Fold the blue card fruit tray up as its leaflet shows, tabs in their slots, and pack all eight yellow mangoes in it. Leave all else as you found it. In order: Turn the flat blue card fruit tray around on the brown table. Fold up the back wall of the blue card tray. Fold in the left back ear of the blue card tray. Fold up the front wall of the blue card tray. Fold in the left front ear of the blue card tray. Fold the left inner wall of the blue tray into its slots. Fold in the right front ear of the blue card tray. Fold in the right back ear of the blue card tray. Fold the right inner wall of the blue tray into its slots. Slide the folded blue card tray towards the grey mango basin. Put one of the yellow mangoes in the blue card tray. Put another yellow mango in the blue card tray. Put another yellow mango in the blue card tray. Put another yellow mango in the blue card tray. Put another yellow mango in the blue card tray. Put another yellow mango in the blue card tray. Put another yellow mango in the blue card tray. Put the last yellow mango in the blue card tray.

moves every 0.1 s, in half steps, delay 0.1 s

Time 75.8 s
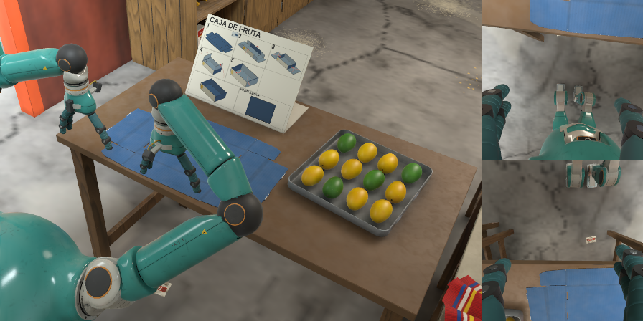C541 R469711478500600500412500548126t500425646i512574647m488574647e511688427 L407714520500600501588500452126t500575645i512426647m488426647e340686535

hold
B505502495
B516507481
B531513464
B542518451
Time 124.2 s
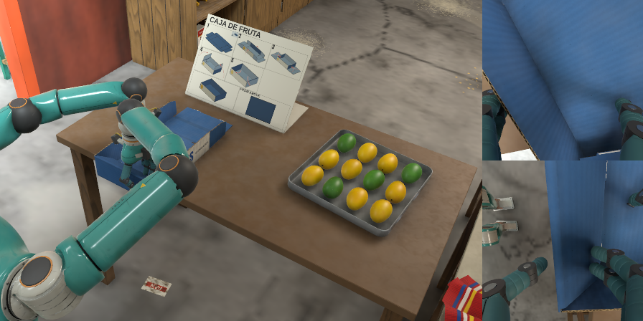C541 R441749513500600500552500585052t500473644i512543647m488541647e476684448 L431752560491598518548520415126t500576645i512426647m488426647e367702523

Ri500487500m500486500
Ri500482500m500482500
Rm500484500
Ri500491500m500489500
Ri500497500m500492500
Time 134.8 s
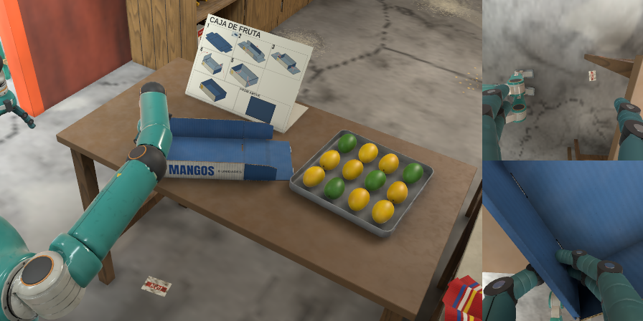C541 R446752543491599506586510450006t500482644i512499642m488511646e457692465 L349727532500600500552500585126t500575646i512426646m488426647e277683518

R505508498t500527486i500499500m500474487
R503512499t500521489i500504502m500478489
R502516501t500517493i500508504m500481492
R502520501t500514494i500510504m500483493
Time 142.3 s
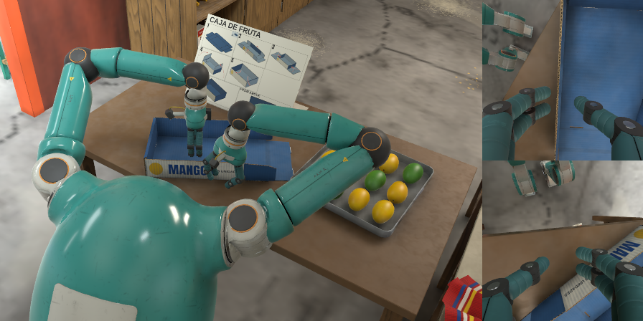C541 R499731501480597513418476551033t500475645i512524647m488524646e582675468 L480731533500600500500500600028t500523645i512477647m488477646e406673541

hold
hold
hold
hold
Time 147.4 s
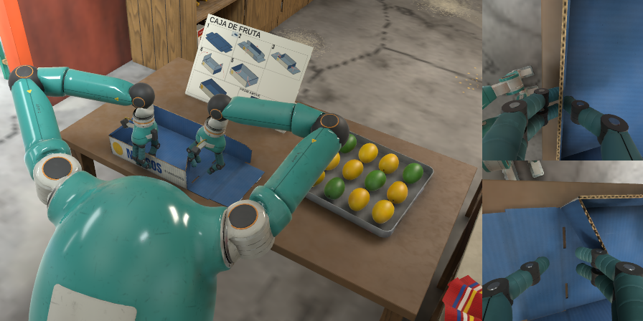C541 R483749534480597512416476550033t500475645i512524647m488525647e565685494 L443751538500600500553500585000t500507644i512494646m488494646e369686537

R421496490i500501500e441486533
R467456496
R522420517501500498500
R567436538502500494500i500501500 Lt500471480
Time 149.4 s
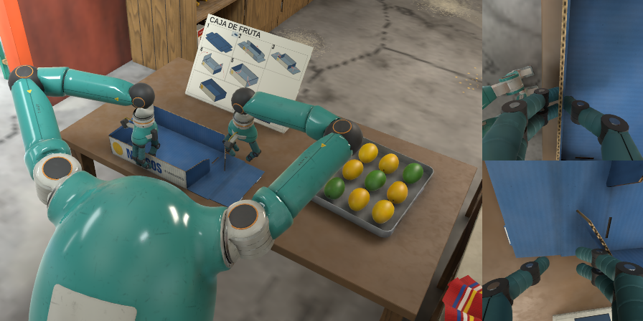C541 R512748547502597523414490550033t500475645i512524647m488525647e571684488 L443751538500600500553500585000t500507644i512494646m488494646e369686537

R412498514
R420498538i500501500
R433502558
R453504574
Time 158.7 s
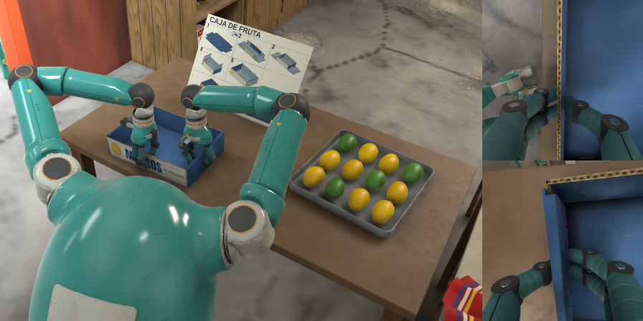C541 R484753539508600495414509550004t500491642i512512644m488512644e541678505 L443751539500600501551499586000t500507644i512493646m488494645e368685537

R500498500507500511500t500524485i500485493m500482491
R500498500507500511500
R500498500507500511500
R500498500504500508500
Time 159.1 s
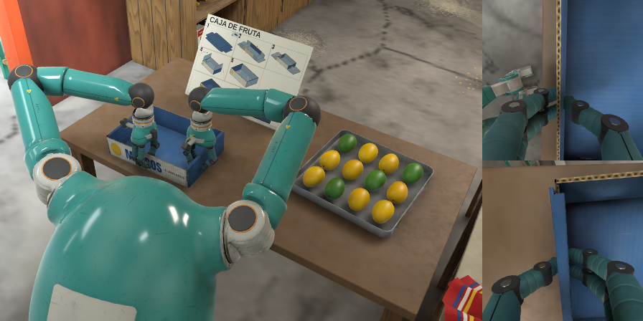C541 R484753538499600501413499550003t500492642i512512644m488512645e548678503 L443751538500600501551499586000t500507644i512493646m488494645e368685537

hold
Rt500522486i500484492
hold
L503510499
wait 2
R499506502496500494500t500517490i500488494m500485493
R499512502492500486500t500512494i500492496m500490495
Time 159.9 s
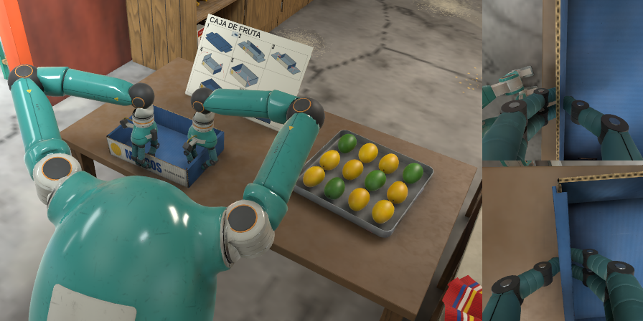C541 R484753538497600502413496550003t500492642i512512644m488512645e550679502 L443751538500600501551499586000t500507644i512493646m488494645e368685537

R497516501489500483500t500508497i500495498m500493497
R498520499491500484500t500506498i500497499m500494497
R500520500493500489500t500505499i500498500m500495499
R501518498t500504498i500499500m500497499
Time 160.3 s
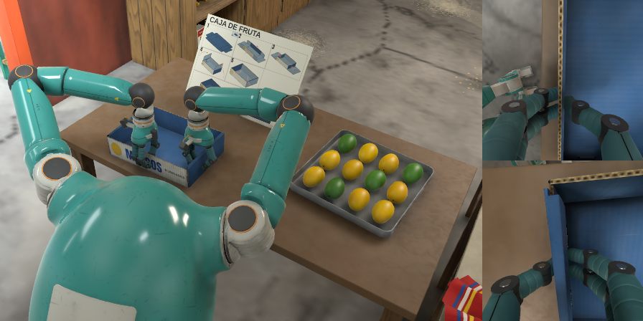C541 R484755539507600496414508550005t500491642i512512644m488513644e543679505 L443751539500600501551499586000t500507644i512494646m488494645e369685537

Rt500504499i500500501m500498500
Rt500506498i500498500m500496499
Rt500505499
Rm500496500
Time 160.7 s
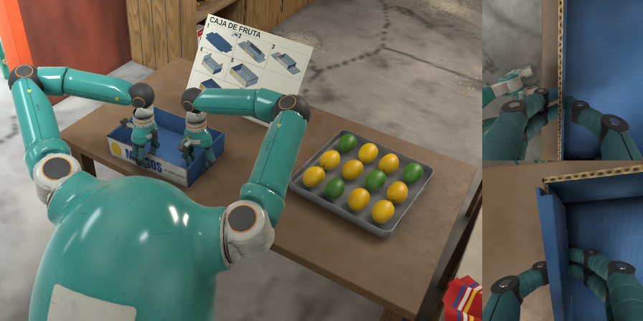C541 R484756538509599495414510550006t500490643i512513645m488513644e542680506 L443751539500600501551499586000t500507644i512494646m488494645e369685537

Rt500504499i500498500m500497500
R503504499t500501499i500499500m500499500
R502502501t500499500i500501500m500501500
R502500501t500498500i500502500m500502500
R500498500t500497500i500504500m500503500
R500496500t500496500i500505500m500504500
R500486500t500484501i500514501m500514501
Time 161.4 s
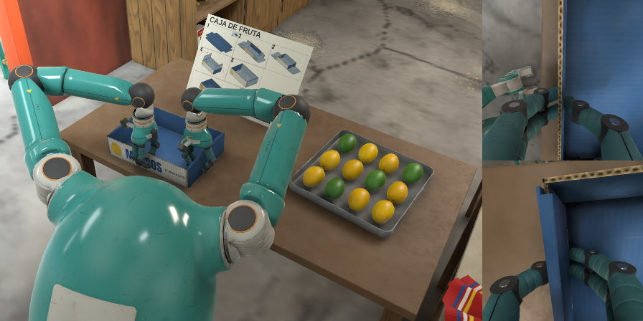C541 R484756538509599495414511550010t500488644i512515645m488515645e542680506 L443751539500600500551500586000t500507644i512494646m488494645e369685537

R499440502t500476501i500522501m500522501e499464485 L501508498
R503398503t500477501m500520501e500448477 L501504498
R534406500501500503500t500485501i500513501e527456467 L501502498
R574440496 L506500496
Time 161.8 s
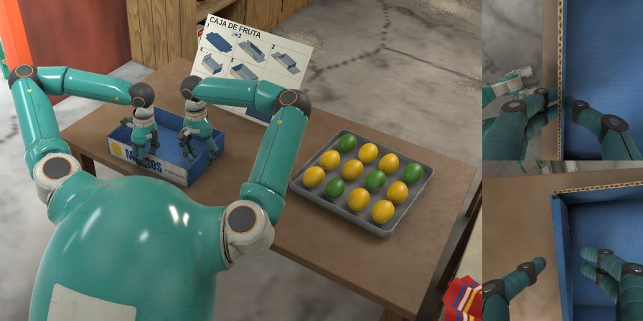C541 R484743539509599495414511550049t500467645i512533646m488533646e541673503 L443751539500600500552500586000t500507644i512493646m488494645e369685537

R608472491501498503500t500497500 L531500480500502500500
R627492492501498503500 L558500464500504500500
R636500491502498505500t500499500i500501500e595514433 L569500457
R638502491e587514426 L572500456500502500500e581490524
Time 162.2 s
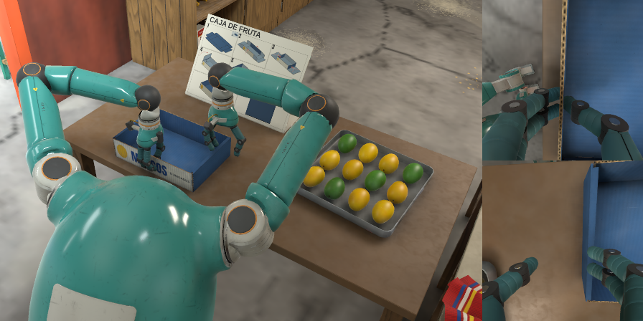C541 R505735537507600496413508549062t500460645i512539647m488539646e559672492 L450751534500600500553500585000t500507644i512494647m488494645e375684540

R634500490503498503500e577516426 L570500456501502498500e581488517
R636500491503498503500e568520427 L570500456501504498500e581490513
R636502491501498503500e559522428 L569500457e583494507
R636502491501498503500e548522435 L569500457498502499500e585496502
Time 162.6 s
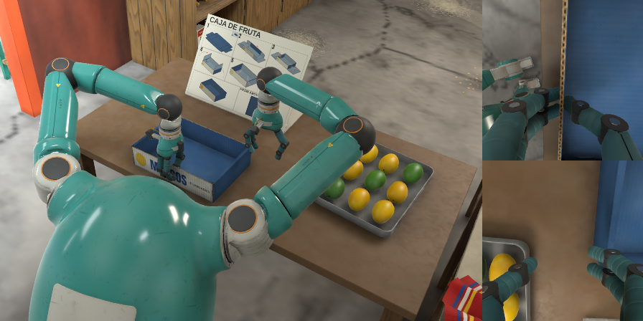C541 R535735536503600498412504548062t500459646i512539647m488539646e577675476 L465751525500600500554500584000t500507644i512494647m488494645e393682544

R633500492503498503500e539522440 L569500457498502499500
R624506493503498503500e530518447 L564500460501502498500
R588534494 L539500474501502498500
R548556497
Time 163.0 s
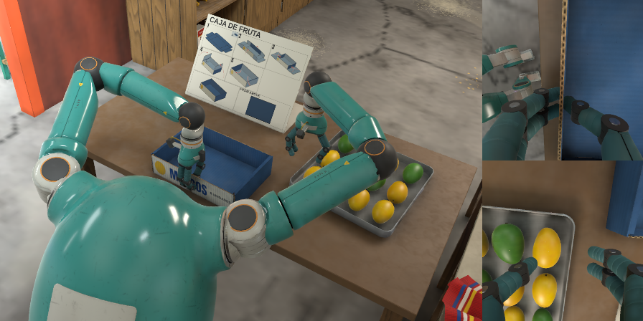C541 R564736534500600500412500547062t500459646i512539647m488539646e586680462 L480751516500600500556500583000t500507644i512494646m488494645e412681544

R517542500500500500500
hold
hold
hold
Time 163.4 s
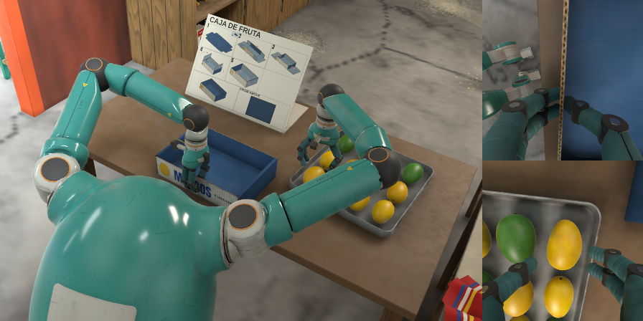C541 R571744533500600500411500546062t500459646i512539647m488539646e588683460 L482751515500600500556500583000t500507644i512494646m488494645e413681544

hold
hold
R498516499500510500500t500505500i500495500m500495500 Lt500484491i500515493m500512494
R496532499500522500500 Lt500499500i500501500m500501500
R494540498500528500500t500505500i500495500 Lt500501500i500499500m500499500
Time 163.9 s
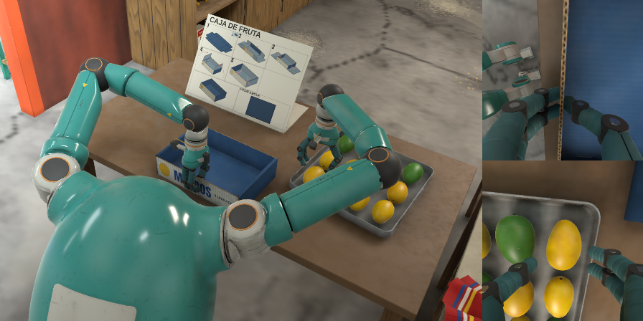C541 R571745533500600500413500549061t500460646i512539647m488538646e588684461 L482751514500600500556500583000t500507644i512494647m488494646e413681544

R494538498500526500500t500505500i500495500m500495500 L500502500t500502500i500497500m500497500
R496532499500516500500t500505500i500495500m500495500 Lt500503499i500497499m500497499
R498528499t500505500i500495500m500495500 L500494500t500508500i500490500m500492500
R500516500t500501500i500495500m500500501 L502456501t500518500i500483500m500483501
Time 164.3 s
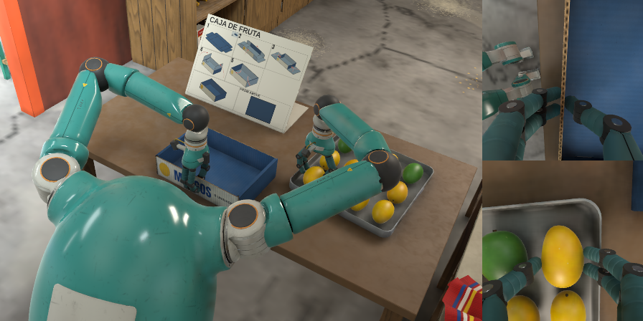C541 R570753533500600500423500563050t500466646i512533647m488533646e589686461 L482751515500600500556500583002t500510645i512491647m488491646e413681544

R500510500t500504500i500498500m500498500 L501416503i500483500m500483501
Rt500509498i500495499m500494499 L495404502
Rt500514497i500491498m500489498 L483414504t500505500
Rt500515497i500490498m500489498 L453442512i500498500
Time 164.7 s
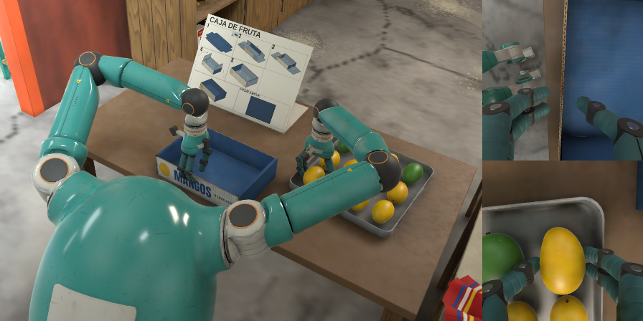C541 R570755533500600500423500563049t500466646i512531647m488533647e589686461 L481736515500600500556500583035t500527645i512474647m488475646e411675541

R500494500t500515497i500490498m500488498 L421472522e414490496
R500456500i500490498 L403488526e396500493
R497414501t500513497i500489498 L401492525e393508488
R490400503502500501500 L399494524e392514481
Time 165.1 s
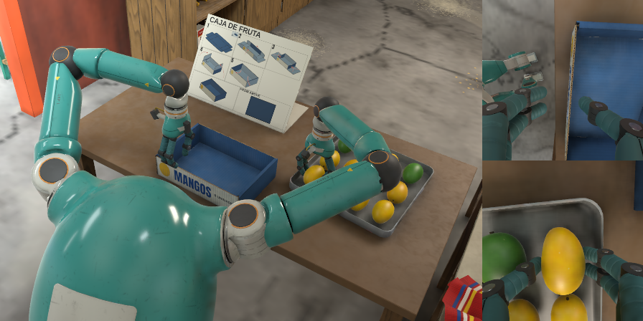C541 R570751533500600500423500563045t500469645i512531647m488532647e589685461 L466728519501600500556499583039t500529645i512473646m488473646e394672540

R481410506502502501500 L401494525e393516473
R451440518503506503500 L400494527e396516464
R417468529506510507500 L400492527
R395488536510514508500e475480538 L400492527
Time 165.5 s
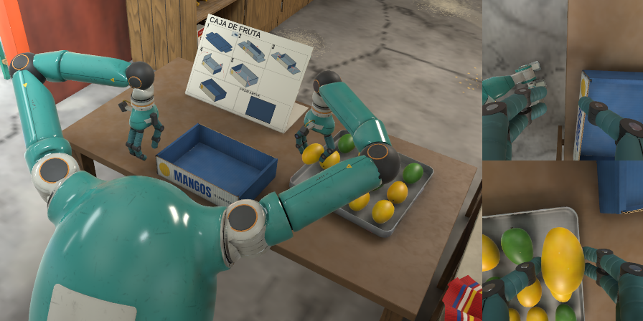C541 R564733535498600502424498565045t500469645i512530647m488531647e586680462 L444726524501600500556499583039t500529645i512473646m488473646e369675533

R384496536510514508500 L398494526
R384498538512514509500 L398494526
R383500540511516511500 L401494525
R383502540511516511500e458486555 L401492525
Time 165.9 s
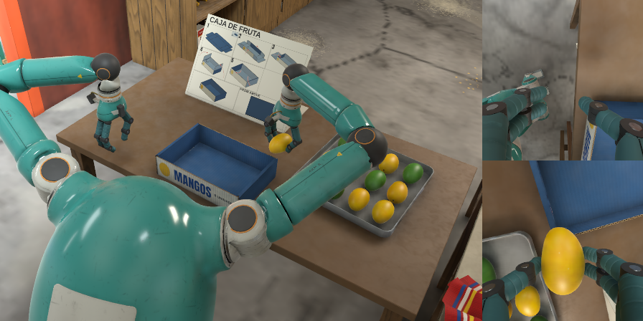C541 R540731543493599510432488572045t500469645i512530647m488531647e580676472 L422725530501600500556500583039t500529645i512473646m488473646e349681520

R383500540511514511500e453482553 L400492527
R383498540511514511500e447486555 L400492527
R383500540512516509500e443490556 L407494525
R383500540512514509500e437490554 L443496515
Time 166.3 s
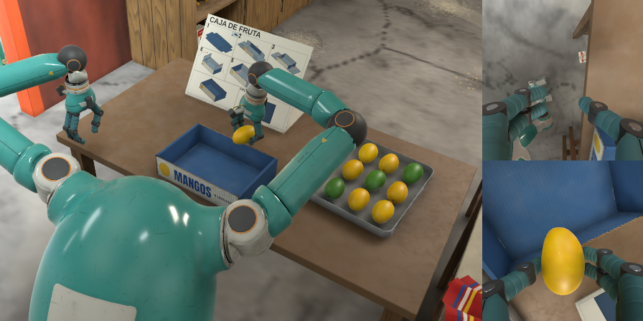C541 R513731552487597519442477578045t500469645i512530647m488531647e569674484 L400723535501600500556500583039t500529645i512473646m488473646e335685503

R388504537511514511500e437494549 L482500504
R414526530510512508500e451504539
R446550520507508505500e469518531
R473576509e487528523
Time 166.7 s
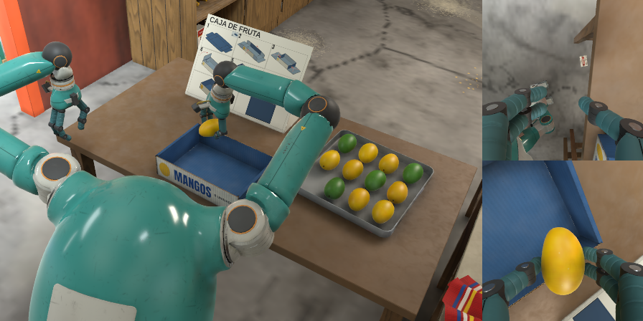C541 R490734560484595528452468581045t500469645i512530647m488531647e556673495 L392723537500600500556500583039t500529645i512473646m488473646e332687498

R495590502e503536516
R502580501e503534514
R502558501e503526510
R498530499e500512504
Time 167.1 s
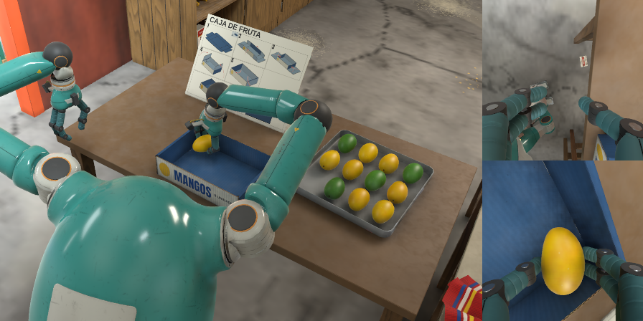C541 R486751561484594529453466582045t500469645i512530647m488531647e554680500 L392723537500600500556500583039t500529645i512473646m488473646e332687498

R501510498
hold
hold
R503500499t500509498i500493499m500491498
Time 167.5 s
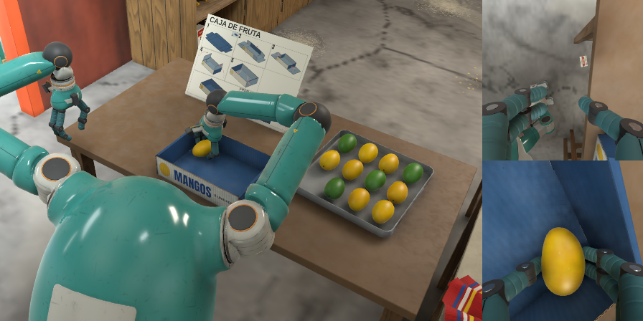C541 R486755561483594530453466582044t500469645i512530647m488531647e554681500 L392723537500600500556500583039t500529645i512473646m488473646e332687498

R503498499t500503500i500497500m500497500
R501494496t500499500i500501500m500501500
R501484496t500498500i500502500m500502500
R505446491t500497500i500503500m500503500
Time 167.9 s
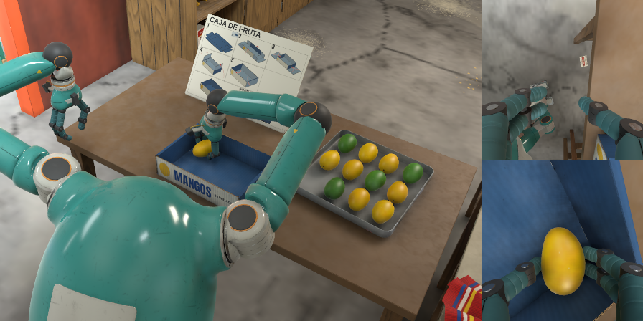C541 R486754561483594529453466582047t500468646i512531647m488532647e554681500 L392723537500600500556500583039t500529645i512473646m488473646e332687498

R514408484t500497500i500504500m500504500
R540412485498496499500t500493500i500507500m500506500e526464465
R569440492495490496500e535478462
R599470496492486493500e550498459
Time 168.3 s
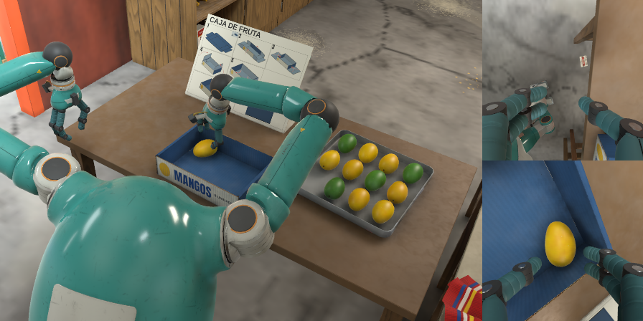C541 R490739558483594529452466581055t500464646i512535647m488536647e558675495 L392723537500600500556500583039t500529645i512473646m488473646e332687498

R619490495490484492500e555516461
R628500494488484491500e553520460
R628500494489484489500e544516463
R628500494491484490500e537512465
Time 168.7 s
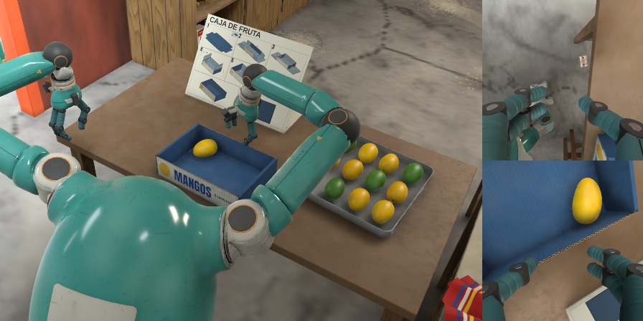C541 R515735557486597521442475577062t500460646i512539647m488539647e570676486 L393723537500600500556500583039t500529645i512473646m488473646e332687498

R630500495491484490500e531512469
R630500495489484489500e524512475
R628500494489482489500e518510481
R626500494491482490500e513510488
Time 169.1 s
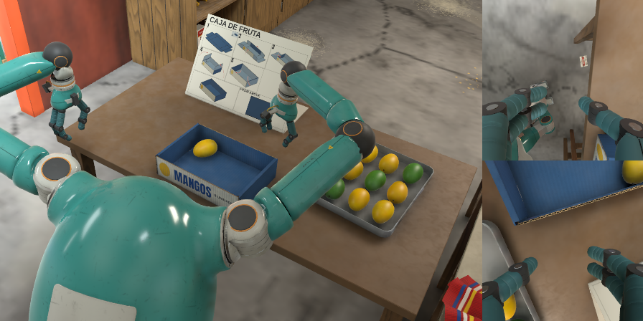C541 R544735555491599512431485571062t500460646i512539647m488539647e577679479 L392723537500600500556500583039t500529645i512473646m488473646e332687498

R628500494491484490500e509510493
R628502494491484490500e505514504
R619508495491484490500e499512508
R582536497494490493500
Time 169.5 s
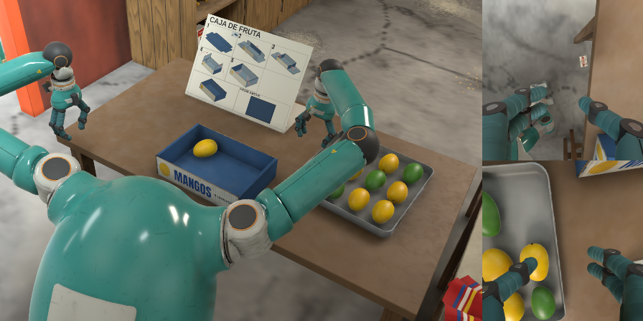C541 R572735554496600504422495562062t500460646i512539647m488539647e579682477 L392723537500600500556500583039t500529645i512473646m488473646e332687498

R543556499498494495500
R517542500
R504514501
hold
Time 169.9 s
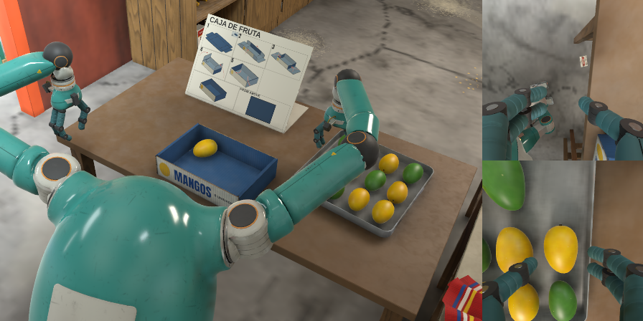C541 R585744553500600500419500558062t500460646i512539647m488539647e580686478 L393723537500600500556500583039t500529645i512473646m488473646e332687498

hold
R501532498t500504500i500496500m500496500
R501560496t500505500i500495500m500495500
R501556498t500505500
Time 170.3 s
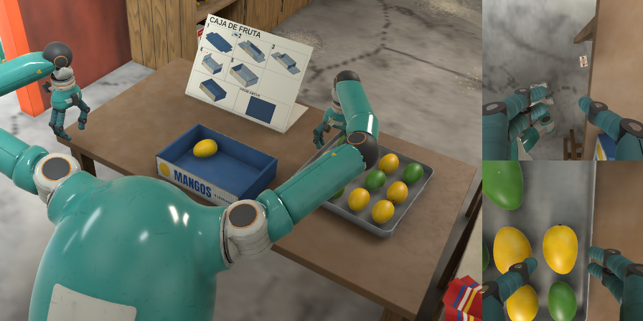C541 R585746553500600500419500558062t500460646i512539647m488539647e580687478 L392723537500600500556500583039t500529645i512473646m488473646e332687498

R500534500t500505500i500495500m500495500
R498516499500498500500t500505500i500495500m500495500
Rt500501500i500499500m500495500
Rm500495500
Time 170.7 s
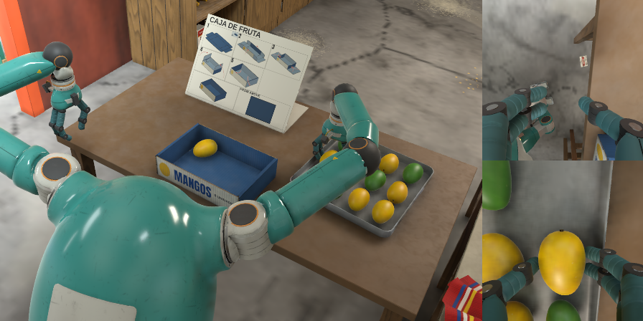C541 R585755553500600500418500558051t500465646i512534647m488533647e582690478 L392723537500600500556500583039t500529645i512473646m488473646e332687498

Rt500499500m500495500
Rt500505499i500497499m500498499
R500494500t500511498i500493499m500495499
R500454500t500516497i500490498m500492498
R497408501t500515497i500489498m500491498e487460500
